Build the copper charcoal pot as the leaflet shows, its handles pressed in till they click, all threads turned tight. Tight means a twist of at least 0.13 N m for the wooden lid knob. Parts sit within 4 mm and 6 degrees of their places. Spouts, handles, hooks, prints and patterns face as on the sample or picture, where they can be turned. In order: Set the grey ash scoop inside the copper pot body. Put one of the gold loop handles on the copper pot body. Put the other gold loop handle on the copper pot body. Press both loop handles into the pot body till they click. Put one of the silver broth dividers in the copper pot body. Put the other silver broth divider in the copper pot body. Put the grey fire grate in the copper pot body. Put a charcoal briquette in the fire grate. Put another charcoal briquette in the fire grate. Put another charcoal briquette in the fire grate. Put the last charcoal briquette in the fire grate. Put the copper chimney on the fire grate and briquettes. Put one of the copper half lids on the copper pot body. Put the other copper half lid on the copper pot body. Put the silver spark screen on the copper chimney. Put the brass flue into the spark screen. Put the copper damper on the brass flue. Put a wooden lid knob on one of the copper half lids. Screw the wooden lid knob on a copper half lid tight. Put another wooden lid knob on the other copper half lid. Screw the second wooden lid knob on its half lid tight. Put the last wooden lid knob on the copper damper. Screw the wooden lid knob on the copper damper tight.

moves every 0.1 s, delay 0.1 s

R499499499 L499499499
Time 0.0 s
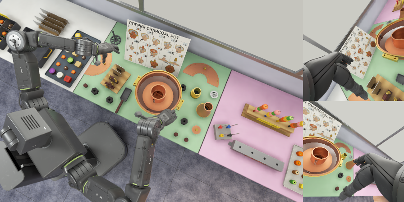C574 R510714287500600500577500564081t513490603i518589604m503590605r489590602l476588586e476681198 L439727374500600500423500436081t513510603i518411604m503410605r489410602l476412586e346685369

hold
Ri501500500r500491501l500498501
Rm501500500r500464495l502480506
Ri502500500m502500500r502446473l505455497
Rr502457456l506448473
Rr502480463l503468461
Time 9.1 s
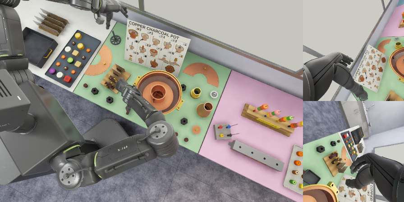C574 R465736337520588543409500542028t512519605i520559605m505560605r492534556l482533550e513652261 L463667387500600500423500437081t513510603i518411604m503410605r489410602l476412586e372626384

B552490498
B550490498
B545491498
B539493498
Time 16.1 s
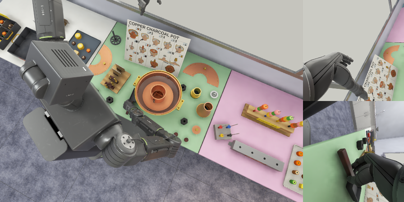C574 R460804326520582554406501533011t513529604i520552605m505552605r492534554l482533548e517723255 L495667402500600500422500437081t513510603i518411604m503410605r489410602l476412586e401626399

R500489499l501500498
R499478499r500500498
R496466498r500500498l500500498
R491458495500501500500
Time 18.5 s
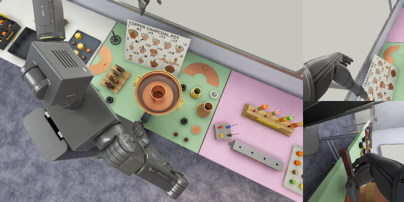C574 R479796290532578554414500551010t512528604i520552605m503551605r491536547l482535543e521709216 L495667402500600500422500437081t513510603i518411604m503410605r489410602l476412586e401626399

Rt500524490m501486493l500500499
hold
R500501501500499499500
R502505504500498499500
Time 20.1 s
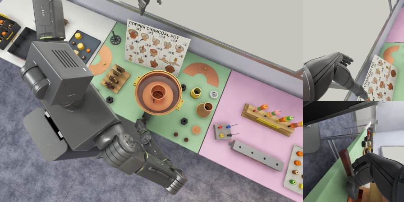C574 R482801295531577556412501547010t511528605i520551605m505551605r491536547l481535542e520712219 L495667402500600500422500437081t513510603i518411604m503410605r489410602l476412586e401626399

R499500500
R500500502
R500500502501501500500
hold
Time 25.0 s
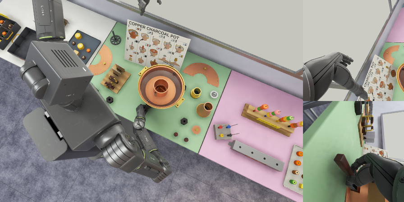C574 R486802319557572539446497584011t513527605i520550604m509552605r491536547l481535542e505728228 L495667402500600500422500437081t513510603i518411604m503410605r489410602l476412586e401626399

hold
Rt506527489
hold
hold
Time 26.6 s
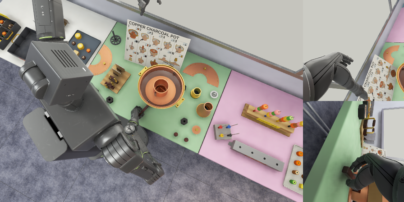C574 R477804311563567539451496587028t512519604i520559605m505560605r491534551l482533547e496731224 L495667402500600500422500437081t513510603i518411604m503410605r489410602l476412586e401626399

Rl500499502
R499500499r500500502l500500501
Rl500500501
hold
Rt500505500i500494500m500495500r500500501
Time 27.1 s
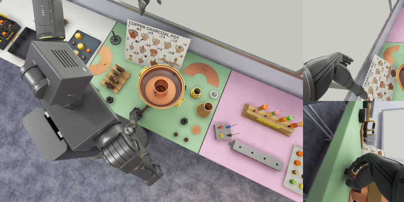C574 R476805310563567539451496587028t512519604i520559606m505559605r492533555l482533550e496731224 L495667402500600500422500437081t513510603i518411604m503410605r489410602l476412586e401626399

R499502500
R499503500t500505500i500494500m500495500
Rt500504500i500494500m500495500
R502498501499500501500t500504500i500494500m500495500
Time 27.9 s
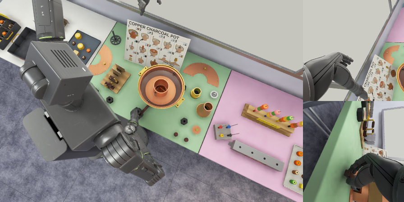C574 R478803312560571537450497587016t512522605i520547606m506553606r492533555l482533550e498730224 L495667402500600500422500437081t513510603i518411604m503410605r489410602l476412586e401626399

R516495517t502517495i499496498m499493497r500500497l501500498
R516498517i499494498
R513499515t502513496r500500498l501500498
R510500510r500500498l501500498
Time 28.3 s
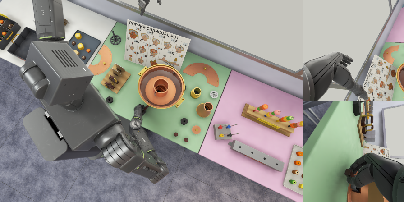C574 R483802317558574535449498586013t512525604i520549606m505552605r492533553l483533548e502729227 L495667402500600500422500437081t513510603i518411604m503410605r489410602l476412586e401626399

Rr500500498
Rr500500498l500500498
R500499500
Rr500500498l500500498
hold
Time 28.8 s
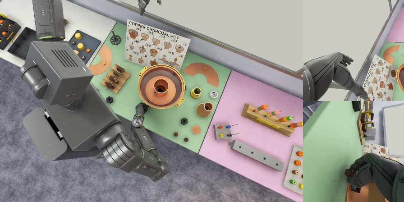C574 R485802319558574536449498586013t512525604i520548606m505552605r492533549l482533545e503729229 L495667402500600500422500437081t513510603i518411604m503410605r489410602l476412586e401626399

hold
R502499502501501500500r500501499l500501499
R503499504501501501500
R503499504
hold
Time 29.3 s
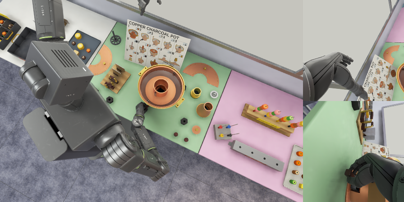C574 R486802320557574536450497586013t512525604i520548606m505552605r492534548l482534544e503729229 L495667402500600500422500437081t513510603i518411604m503410605r489410602l476412586e401626399

Rr499501499l500501499
hold
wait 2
Li501500500r500507501l500501501
Rr500501499 Lm501500500r500532497l501517506
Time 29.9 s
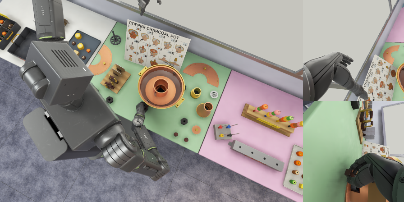C574 R486802321557574536450497586013t512525604i520548606m505552605r491535548l482535543e503729229 L495667402500600500422500437081t513510603i518411604m503410605r489410602l476412586e401626399

Li502500500m502500500r501553476l505544499
Lr502546460l506553476
Lr501523459l504535460
hold
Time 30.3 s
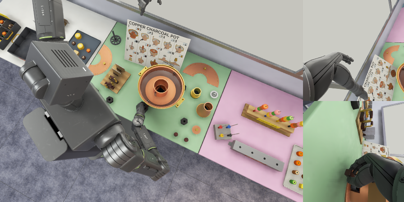C574 R486802321557574536450497586013t512525604i520548606m505552605r491536547l482535543e503729229 L495667402500600500422500437081t513510603i520411604m505410605r491465572l482464576e401626399

Lr500500493l500500485
Lr500500498l501500498
Rt501507499i499497499m500496499 Lr500500498l501500498
Rt500501500i500499500m500499500
Rt500499500i500501500m500501500
R499499499t500499500i500502500m500502500 Ll500500499
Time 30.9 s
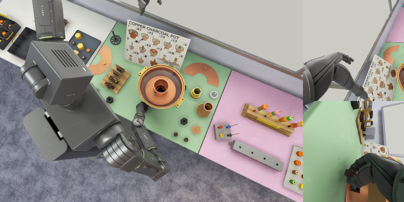C574 R486802321557574536450497586016t512523605i520549606m505553606r491536547l482535543e503729229 L495667402500600500422500437081t513511603i520411604m505410605r491466556l482467551e401626399

R497496497t500498500i500503500m500503500e504498500
R493491495t500498500i500503500m500503500
R490487493t501494500i500510500m500506500r500500502l500500502
R488485492t501497500r500499503l500499503
R489486493i500506500r500498506l500498505
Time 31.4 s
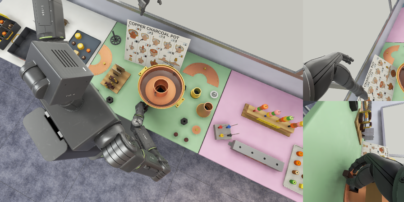C574 R484799319557574535450497587025t512519605i520556606m505558606r491536548l482535544e504728228 L495667402500600500422500437081t513511603i520411604m505410605r491466556l482467550e401626399

Rr500500504
Rr500500502l500500503
Rr500500502l501500501
Rl501500501
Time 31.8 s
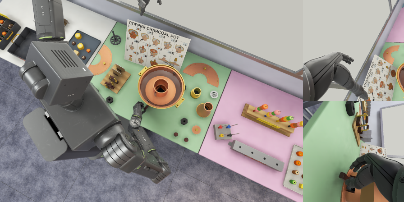C574 R482796318557574536450497587029t513519605i520560606m505560606r492535553l482533548e504728227 L495667402500600500422500437081t513511603i520411604m505410605r491466556l482467550e401626399

Rl501500501
Rr500500502l500500501 B499499500
Rl500500501 B495492500
B487480500
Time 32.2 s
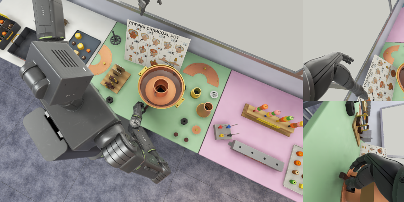C574 R482796318557574535450497587029t513519605i520560606m505560606r492534555l482533549e504728227 L495667402500600500422500437081t513511603i520411604m505410605r491466556l482467550e401626398

B479466500
B473458500
B471455500
B474460500
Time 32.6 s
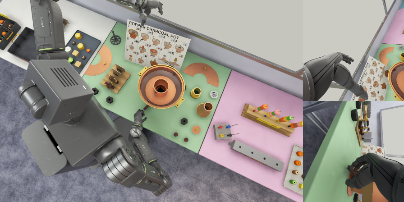C574 R484796301557574535450497587029t513519605i520560606m505560606r492534555l482533550e506728213 L496667385500600500422500437081t513511603i520411604m505410605r491466556l482467550e403625385

R499500502 B481470500
B491485500
hold
hold
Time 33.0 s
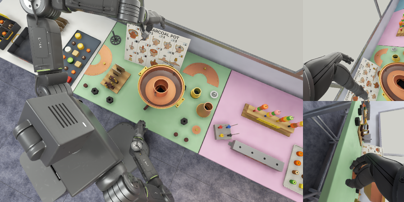C574 R485796288557574536450497586029t513519605i520560606m505560606r492534555l482533550e507728198 L498667372500600500422500437081t513511603i520411604m505410605r491466556l482467550e404626370

hold
hold
hold
hold
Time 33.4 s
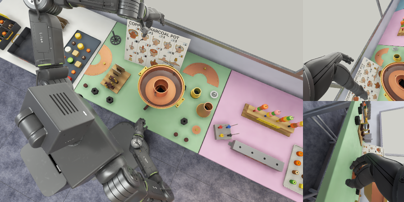C574 R485796290557574535450497587029t513519605i520560606m505560606r492534555l482533550e507728198 L498667374500600500422500437081t513511603i520411604m505410605r491466556l482467550e404626370

hold
hold
hold
hold
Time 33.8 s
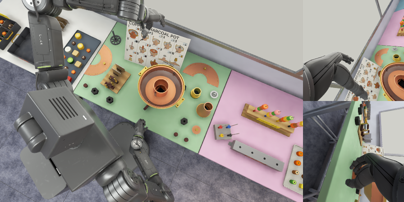C574 R485796289557574536450497587029t513519605i520560606m505560606r492534555l482533550e507728198 L498667373500600500422500437081t513511603i520411604m505410605r491466556l482467550e404626370

hold
hold
L494507500t500496501i500507501m500504500
L487517504500499500500t500490501i500513501m500510500
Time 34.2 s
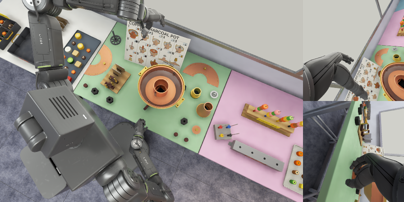C574 R485796289557574536450497587029t513519605i520560606m505560606r492534555l482533550e507728198 L498667373500600500422500437081t513511603i520411604m505411605r491466556l482467550e404626370

L477533510500498500500t500489501i500514501m500512500
L470544515500496500500t500487500i500511500m500512500
L465553518500495500500t500488500i500511500m500512500e469530510
L462557519500495500500t500488500i500511500m500512500e466538510
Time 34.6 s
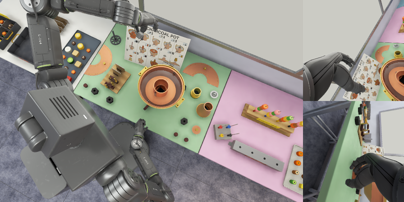C574 R485796289557574536450497587029t513519605i520560606m505560606r492534555l482533550e507728198 L491678377500600500424500435058t513497605i520428606m505424605r491466556l482467550e399631372

L462558518500495500500t500487500i500511500m500512500e466542508
L462559516500495500500t500489500i500505500m500512500e466546506
L462559514501495500500t500492500i500505500m500505500e467546502
L461560511501495500500t500497500m500504500e467544498
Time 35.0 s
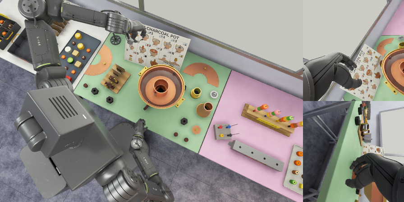C574 R485796289557574536450497587029t513519605i520560606m505560606r492534555l482533550e507728198 L477700384500600500428500430029t513482605i520439606m505440605r491466556l482467550e385648375

L461560507501494501500t500498499i500503499m500502499e468541496
L461561504500494501500t501487497i499508498m500509498r500500498l500500498e470537493
L461561501500494501500t500497500i500502500m500502500r500500499l500500499
L461561498500495500500t501491498i500505499m500504499r500500498l500500499
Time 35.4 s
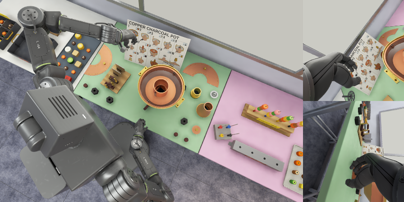C574 R485796289557574536450497587029t513519605i520560606m505560606r492534555l482533550e507728198 L466717386500600500432500427017t513475603i519445604m505445604r491466555l482467549e377658374

L461560494500495500500t499506501i501496501m500496501r500500501l500500501
L460559491500495500500
L460559487500495500500
L460558484500495500500
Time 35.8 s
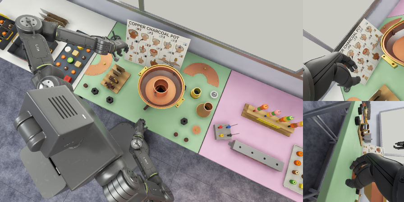C574 R485796289557574536450497587029t513519605i520560606m505560606r492534555l482533550e507728198 L453738385500600500437500423023t513478604i520442605m505442605r491467555l482467550e368665370

L460557479500495500500l501500500
L460556476501495500500e497511497
L461555474501495500500e501512498
L462554473500495500500e505515501
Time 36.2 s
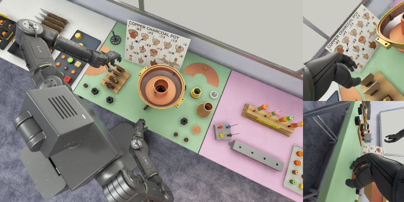C574 R485796289557574536450497587029t513519605i520560606m505560606r492534555l482533550e507728198 L438759377500600501442501419025t512479604i520442605m505442605r491466556l482467550e365670368

L466551475500495500500e509518503
L472547479500496500500
L481539485500497500500
L490530492
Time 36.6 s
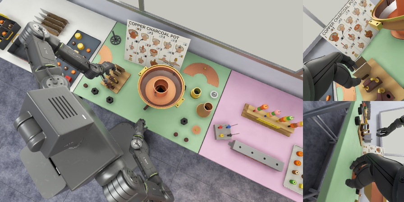C574 R485796289557574536450497587029t513519605i520560606m505560606r492534555l482533550e507728198 L429775371500600501446501416025t512479604i520442605m505442605r491466556l482467550e369676369

L496519496
hold
hold
hold
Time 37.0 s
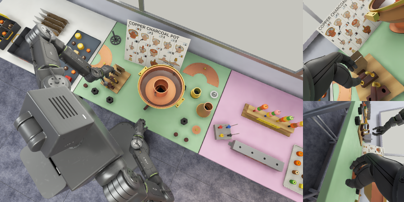C574 R485796289557574536450497587029t513519605i520560606m505560606r492534555l482533550e508728198 L428780370500600501446501416025t512479604i520442605m505442605r491466556l482467550e371679370

hold
hold
hold
L499498498
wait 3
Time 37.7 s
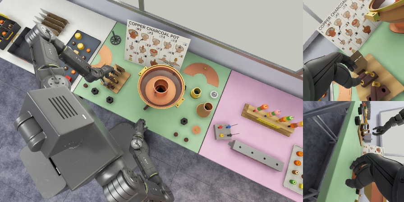C574 R485796289557574536450497587029t513519605i520560606m505560606r492534555l482533550e507728198 L428780370500600501446500416025t512479604i520442605m505442605r491466556l482467550e371679370

hold
L500505499
L500511500500500501500
L500517500
L500518500
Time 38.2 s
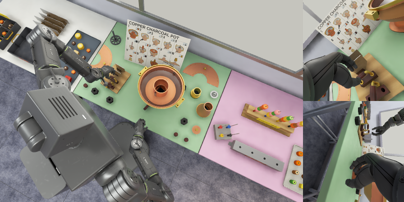C574 R485796289557574536450497587029t513519605i520560606m505560606r492534555l482533550e507728198 L428783370499600500446500416025t512479604i520442605m505442605r491466556l482467550e373680371

L500518499
L500515498
L500511498
L500505499
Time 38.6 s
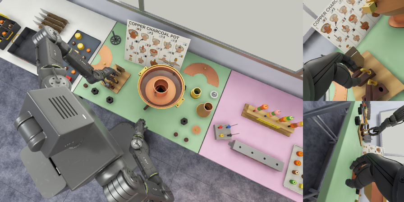C574 R485796289557574536450497587029t513519605i520560606m505560606r492534555l482533550e508728198 L428788370499600500446500416025t512479604i520442605m505442605r491466556l482467550e376683371

hold
hold
Lt500498500i500503500m500503500
Lt500496500i500505500m500505500
Li500506500m500505500
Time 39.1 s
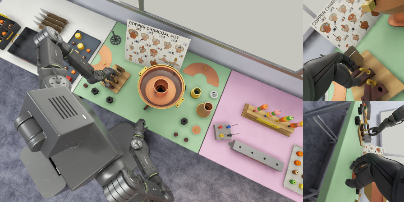C574 R485796289557574536450497587029t513519605i520560606m505560606r492534555l482533550e507728198 L428789370499600500446500416021t512478604i520444605m505444605r491466556l482467550e377684371

Lt500496500i500506500m500505500
Lt500497500i500506500m500505500
Lt500497500i500506500m500505500
Lt500501500i499501500m500503500
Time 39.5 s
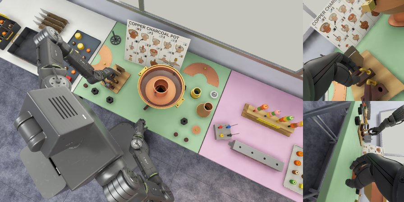C574 R485796289557574536450497587029t513519605i520560606m505560606r492534555l482533550e507728198 L428789370499600500446500416013t512475604i521450606m505449605r491466556l482467550e377684371

Lt501492498i499504498m500503498r500500499
Lt502483495i498507497m500506497r500500497l500500498
Lt503477491i498511495m499508495
L500498498i498510496m499509496l501500498
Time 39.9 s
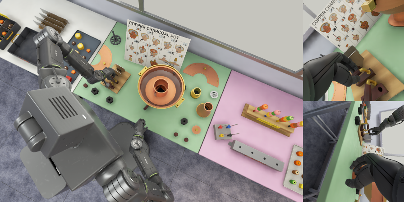C574 R485796289557574536450497587029t513519605i520560606m505560606r492534555l482533550e507728198 L428789370499600500446500416010t513474604i520451605m505451605r491467553l482467548e377684371

L500489498t502478492i498512496m499510496r500500498l501499498
L500478499t502479492m500510495r500500498
L503465499500503500500r500500498l500500498
L510456498500507500500
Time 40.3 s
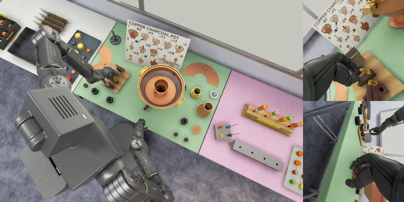C574 R485796289557574536450497587029t513519605i520560606m505560606r492534555l482533550e507728198 L428784370499600501446500416010t512473604i520451606m506451605r492466551l482466546e373681371

L523451497500513500500r500500498l500500498
L536449497500519500500
L547449496500523499500
L551450495500525499500r500499498l500499498
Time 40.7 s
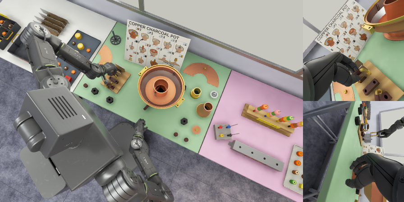C574 R485796289557574536450497587029t513519605i520560606m505560606r492534555l482533550e507728198 L435770369498600501434499424010t512473604i520451606m506451605r492467550l482466545e368675369

L554451495500526499500
L555452494500526500500
L557454493500526500500e525492513
L558457490500526500500e532490516
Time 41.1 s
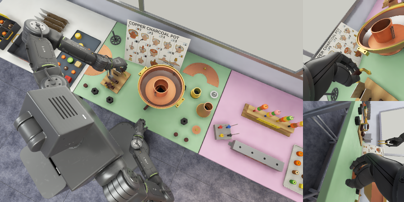C574 R485796289557574536450497587029t513519605i520560606m505560606r492534555l482533550e507728198 L456752368499600500414499449010t512473604i520451606m506451605r492466548l482466543e372671371

L560462488500525500500r500499499l500499500
L562467485500525500500
L564474481500525499500
L565480477500526499500
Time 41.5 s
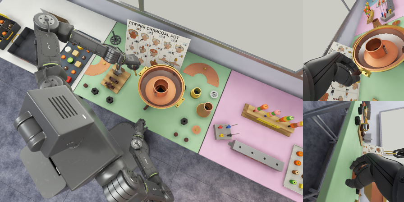C574 R485796289557574536450497587029t513519605i520560606m505560606r492534555l482533550e507728198 L473742365499600501404499473010t512473604i520451606m506451605r492465547l481465543e382669376

L565488473500526499500e567490510
L565494470500525500500
L564499466500525500500
L562502463500525500500
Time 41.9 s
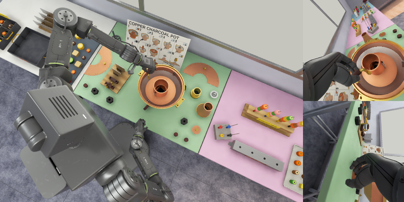C574 R485796289557574536450497587029t513519605i520560606m505560606r492534555l482533550e507728198 L495738357499600501400499502010t512473604i520451606m506451605r492465547l481465543e403666380

L560505460500525499500
L557508457500525499500e570501482
L555510455500525499500e567507477
L553512453500525499500e565513472
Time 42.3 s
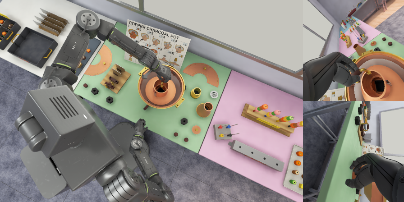C574 R485796289557574536450497587029t513519605i520560606m505560606r492534555l482533550e507728198 L517741342499600501406499533010t512473604i520451606m506451605r492465547l481465543e433665375

L551514452500525499500
L549517451500525499500
L542518456499523500500
L535521462499519500500
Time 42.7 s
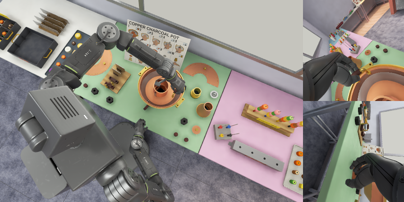C574 R485796289557574536450497587029t513519605i520560606m505560606r492534555l482533550e507728198 L532745329499600501417499556010t512473604i520451606m506451605r492465547l481465543e447671367

L522522475499512500500
L511522486500506499500
L502516495
hold
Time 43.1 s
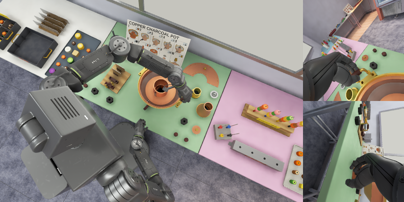C574 R485796289557574536450497587029t513519605i520560606m505560606r492534555l482533550e507728198 L540752321499600501426499567010t512473604i520451606m506451605r492465547l481465543e458681357

L498503500
hold
hold
hold
hold
